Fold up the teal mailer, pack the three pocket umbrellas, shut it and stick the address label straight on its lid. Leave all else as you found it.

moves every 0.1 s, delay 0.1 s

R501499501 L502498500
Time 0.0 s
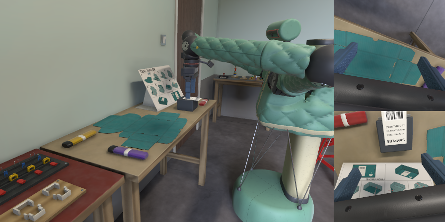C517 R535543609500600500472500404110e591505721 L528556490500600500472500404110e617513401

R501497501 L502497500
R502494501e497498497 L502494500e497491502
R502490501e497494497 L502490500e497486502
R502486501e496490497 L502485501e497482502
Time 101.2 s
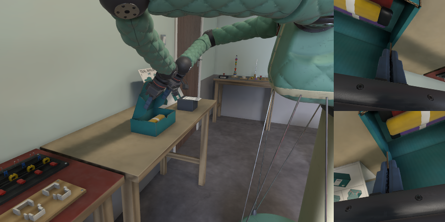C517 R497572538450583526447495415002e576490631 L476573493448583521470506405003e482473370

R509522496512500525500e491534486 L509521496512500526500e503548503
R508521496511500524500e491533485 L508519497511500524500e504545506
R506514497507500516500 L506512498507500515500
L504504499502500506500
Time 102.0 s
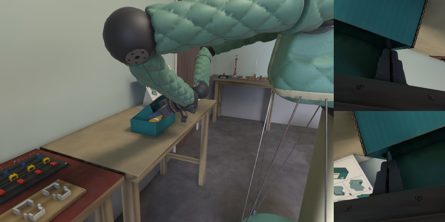C517 R501582535423550539450489414002e573505626 L480583491421550534467511406002e484494370

R501499500501500500540
R501499500501500500535
R501499500500500500500
R501499500
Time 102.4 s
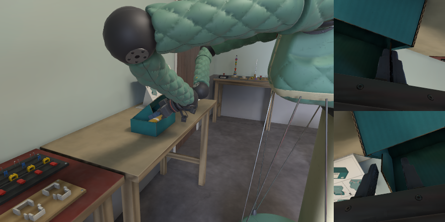C517 R501583535423550539450490414042e573506625 L480583491421551534467510406002e484494370

R504496498
R518487491e498498499
R532477484501499498500e498496500
R533472484504493491500e498483503
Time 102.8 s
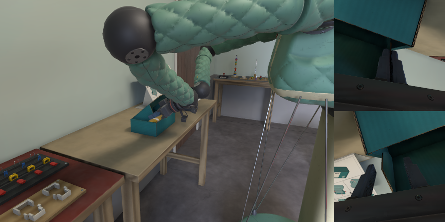C517 R503581534423550539450489414051e573505625 L480583491421551534467510406002e484494370

R526472487507487482500e496467505
R518472489508483477500e495455506
R515471489508481476500e496449507
R513472488507479476500
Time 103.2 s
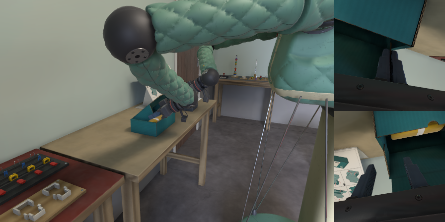C517 R515570528429563531464506407051e572493628 L480583491421551534467510406002e484494370

R511471486506477477500
R507473485505476478500
R502474483504474479500e497452497
R494478482503473481500e495456494
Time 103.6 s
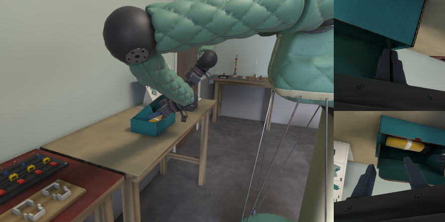C517 R519559523445582518500522402051e571473629 L480583491421551534467510406002e484494370

R487482482502472483500e494463492
R483488482501472485500e492473490
R481492482501471486500e488477488
R482497482499471488500e488485488
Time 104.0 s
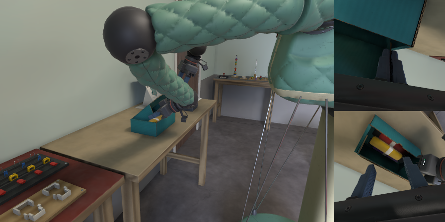C517 R514552515463593503544520412051e569457626 L480583491421551534466510406002e484494370

R481500482498470489500e486494487
R482504483496470490500e486503488
R483506484495471491500
R493510486496479494500
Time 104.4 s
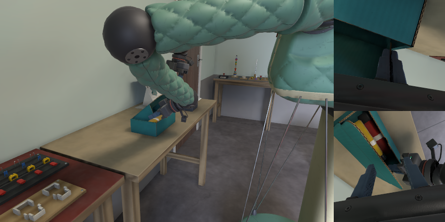C517 R506552508482598488579508439051e564452621 L480583491421551534466510406002e484494370

R502512490498488497500
R504508494499495499500
hold
R502499500
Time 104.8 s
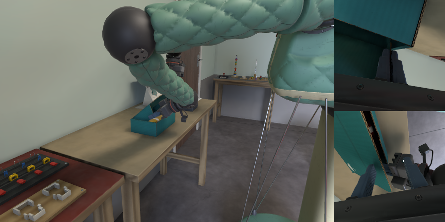C517 R504557503491598482590500457051e560456619 L480583491421551534466510406002e484494370

hold
hold
hold
R501499501
hold
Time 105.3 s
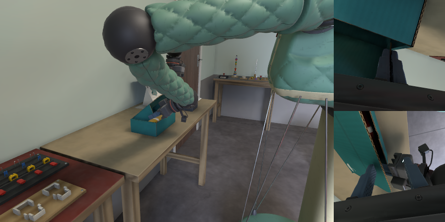C517 R504557503491598481590500457051e560456619 L480583491421551534466510406002e484494370

hold
R502499500
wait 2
L501498500501500501540
L501498500501500501540
L501498500500500501540
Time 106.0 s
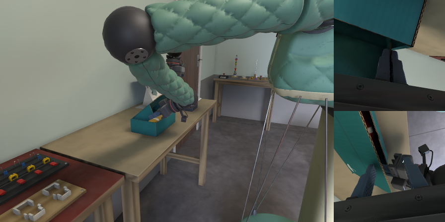C517 R505557504491598482590500457051e560456619 L480583491421551534466511406002e484494370

L501499500500500500537
hold
hold
L511492496
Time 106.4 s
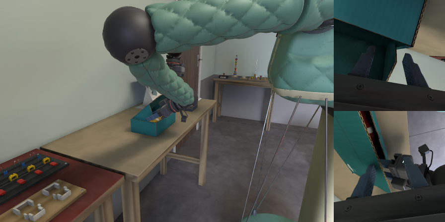C517 R505557504491598482590500457051e560456619 L480583491421551534466511406051e484494370

L527481488e502498494
L526474479495503499500e501480484
L505472471486509497500e506465467
L482473471480514495500e510454455
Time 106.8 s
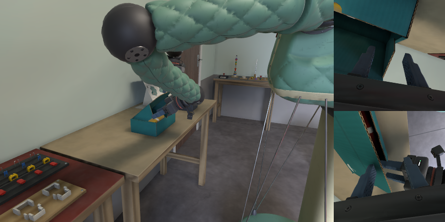C517 R505557504491598482590500457051e561456619 L487577487422552534465509407051e485491366

L470477477479517494500e511451461
L466481488481517494500e509461474
L464483499482517494500e504463491
L463488509483518494500e499470505
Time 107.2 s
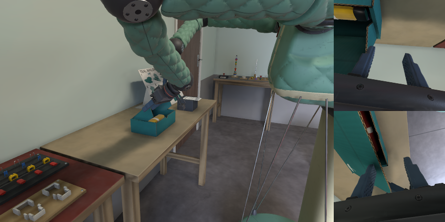C517 R505557503491598482590500457051e561456619 L477568477434567534445487418051e489472350

L462489519483520494500e493469520
L465495527483521493500e488469536
L467496536484524493500e485475546
L471504541485526492500e485481554
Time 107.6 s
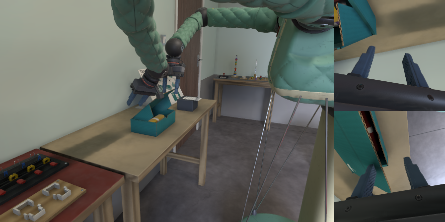C517 R504556504491598482590500457051e561456619 L461564484450581532423476441051e487459356

L477507544486526491500e485481564
L484512546488526491500e486487569
L491517549490528491500
L500525545492528491500
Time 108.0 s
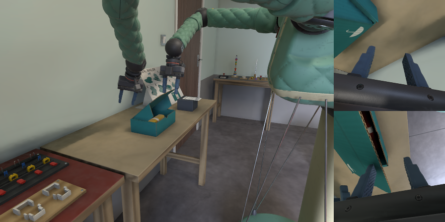C517 R504557504491598482590500457051e560456619 L450568502473592529405479479051e482450379

L507531543493529491500
L512534538495529490500
L518538533497530489500
L520533521499524492500e499551529
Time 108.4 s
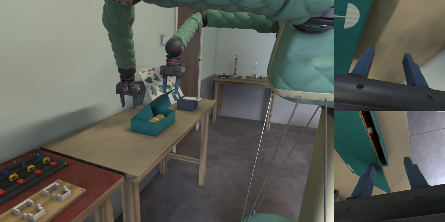C517 R505557504491598481590500457051e561456619 L451581521498597525403492522051e478462400

L518521507500513496500e500529516
L512509498
hold
hold
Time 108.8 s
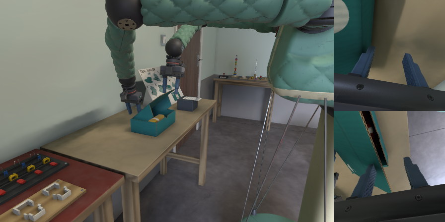C517 R505557504491598481590500457051e560456619 L458592526512597523410501543051e478474406

hold
hold
R509512496 L502499499
R517524492500499500500 L504499498500499501500
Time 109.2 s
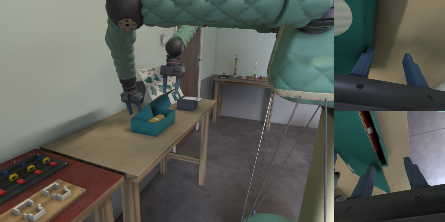C517 R505557504491598482590500457051e561456619 L458592526511597523410500543051e478474406

R520530491e492521495
R518531492e492520495
R516533493e492524494
R513534494e493527495
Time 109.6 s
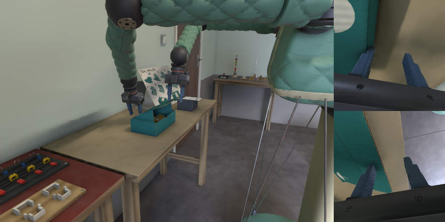C517 R511568501491598481591500458051e558463618 L459592525510597523409500542051e478473406

R511535495e493527495
R508534496e494527494
R504528498e496523496
R501522499e496516496
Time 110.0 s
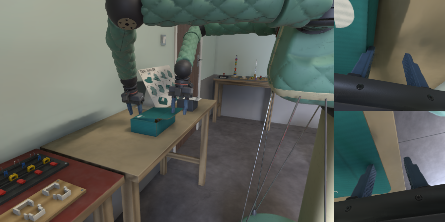C517 R515583499491598481591500458051e556473616 L459592525510597523409500542051e478473406

R496519502
R492517504
R489514505
R488509506
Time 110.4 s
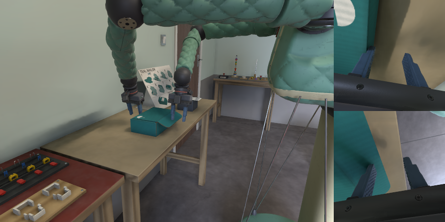C517 R514591500491598481591501458050e555478615 L459592525510597524409499542051e478473406

R488505506
R489503505
R490501505
R491499504
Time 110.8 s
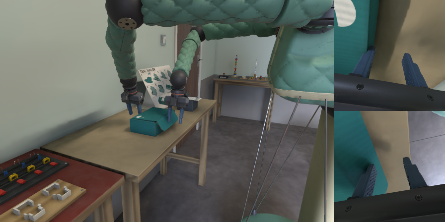C517 R510594502492598481591500458049e555479615 L458592526510597524409499542049e478473406

R492493504
R493487503
R495480502e500488501
R497475501e501486502
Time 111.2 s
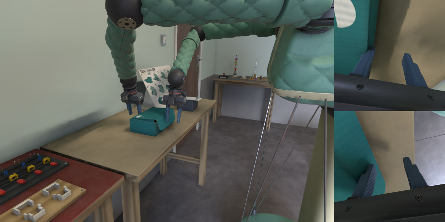C517 R508593503492598481591499458050e555478615 L458592526510597524409499542050e478473406

R497473501
R496473501
R495478502
R494485502e500493500
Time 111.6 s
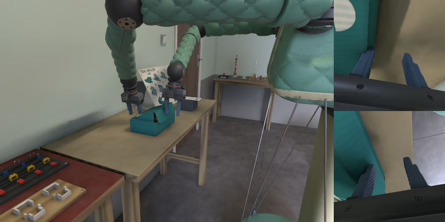C517 R507583503492598481591500458050e556472616 L458592525510597524409499542050e478473406

R493493503e498496498
R492498503
R494504502
R498509500
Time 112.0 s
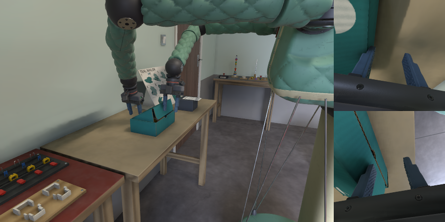C517 R504580504492598481591500458050e556469617 L458592525510597524409499542050e478473406

R501512499
R501512499
R501508499
R501503499
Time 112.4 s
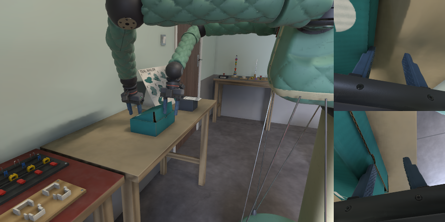C517 R505585504491598481591500458049e556472616 L458592525510597524409499542050e478473406

R505498497
R509494496
R509482495e500492501
R506470496
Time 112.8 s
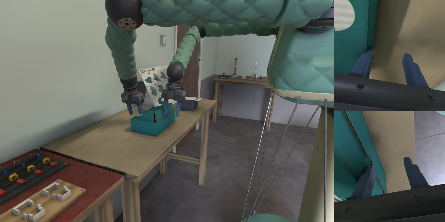C517 R507585503491598481591500458051e556473616 L458592525510597524409499542051e478473406

R503466498 L502498499
R500470500e502484501
R499481500
R499493500
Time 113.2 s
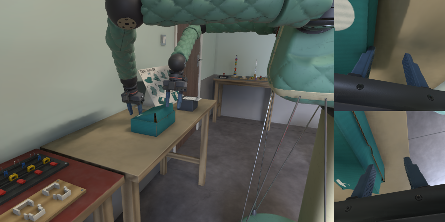C517 R508573503491598481591500458051e558465618 L459592525510597523409499542051e478473406

hold
hold
hold
hold
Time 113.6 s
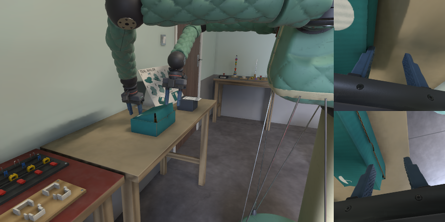C517 R507572503491598481591500458051e558464618 L459592525510597523409500542051e478473406

hold
R501499498 L501497499
hold
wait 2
R516496512503500505473 L501499500500500500460
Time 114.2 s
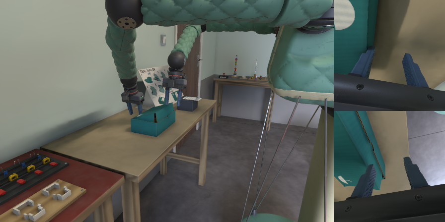C517 R507572503491598481591500458051e558464618 L459591525510597523409500542051e478473405

R529494526507501511500 L501495500500500500460
R532498539512500519500 L502477500500500500460
R526504545515499523500 L505459499499500500461e500483498
R523507547517498525500 L516458494494500503500e501469505
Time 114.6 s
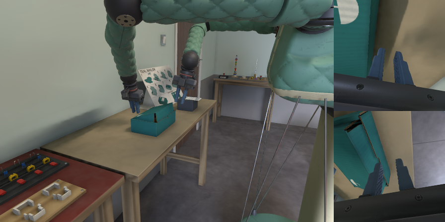C517 R517571515472596493589523459024e566463625 L459586525510597524409500542011e478471404

R523507547519498525500e532529525 L529464488488500505500e503459514
R524506547520498525500e545550528 L540472484485500507500e505458522
R525505547519498525500e552554529 L543478483485499507500e505464523
R527504548519499526500 L546487482489499505500e504476515
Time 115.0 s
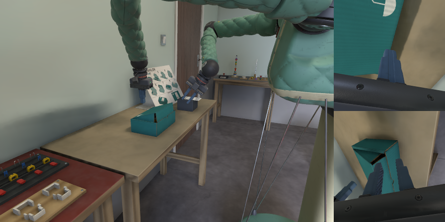C517 R527574534440579514574561473024e581475636 L471572521503600508409499542000e479453407

R527502545519501525500 L547497481494500502500e503487509
R527501542517502525500 L543509481e499506500
R527500540515503525500e546528514 L536515484e495526493
R529499540513504524500e564535516 L524523489e494534496
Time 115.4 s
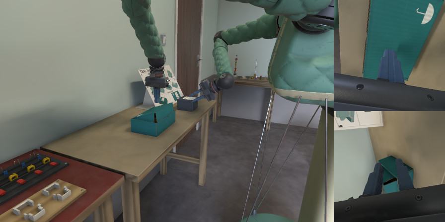C517 R538575554417546531546588491024e600489644 L490572514499600500409499542000e480444410

R531499541511504523500e571531515 L511527495
R533498542506503517500 L504526499
R535497542500502510500 L502523500
R534495540497501505500e568477512 L501519499
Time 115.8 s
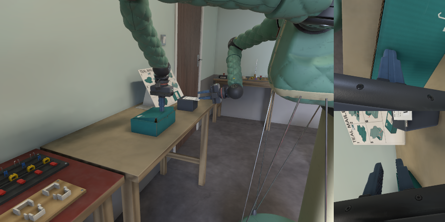C517 R551574571410518539520598499024e628499651 L494583512500600500409500541000e479455409

R535493539496501503500e574474508 L501518498
R535492537497501501500e577472504 L500512498
R536492537498501501500e582473499
R524494524e556483497
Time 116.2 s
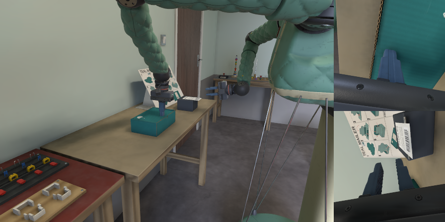C517 R565572588410517539516598494024e660489654 L494588512500600500409500542000e478459411

R511497511e522492498
Re501499500
hold
hold
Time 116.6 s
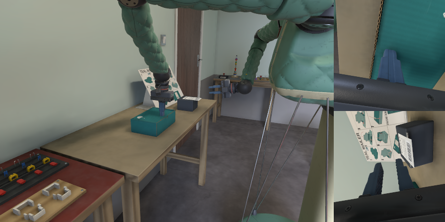C517 R570571593410517539515599493024e674484653 L494588512500600500409500542000e478460410

hold
hold
R500498499
hold
hold
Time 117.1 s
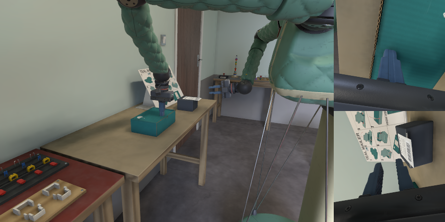C517 R570571593410517539515599493024e674484653 L494588512500600500409500542000e478459410

R500498498
hold
hold
R492512498 L496482499
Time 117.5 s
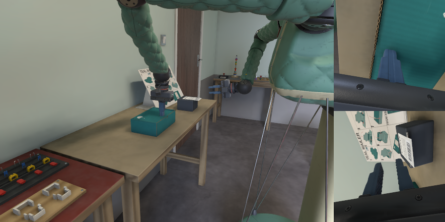C517 R569571592410517539515599493024e674484653 L494588512500600500409500542000e478459410

R483525497500500499500e468519502 L491461501e503479495
R477530497e468526500 L482450507e504473495
R479528499499500500500e476526498 L476450512e504477500
R483518501e485519498 L473454514e503484503
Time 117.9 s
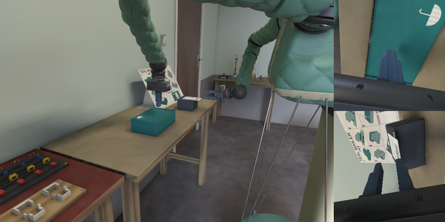C517 R562581592410518539516598493024e664491654 L489574514500600500409500542000e479452408

R485510503e493512498 L473457514e503488505
R486505504 L483474508
R486503505 L493489502
R491501502
